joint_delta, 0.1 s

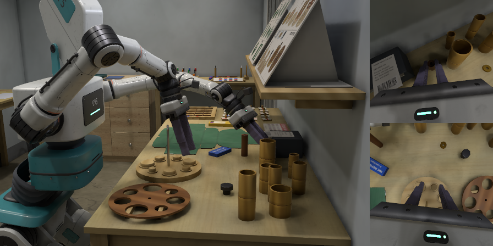R joints 134 11 -119 101 -66 68 89, 462 -36 85, 28 -6 -96, -21 -98 0, 51. L joints 102 22 -106 69 -98 42 32, 735 69 60, 65 -28 -70, -40 -92 0, 22. Torso joints 192. Base. Camera 579 -1249 458, -10 97 -23, 99 10 -2

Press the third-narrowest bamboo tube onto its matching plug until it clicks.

R498511468478434473466509 L530557514606524508463489 B500500500
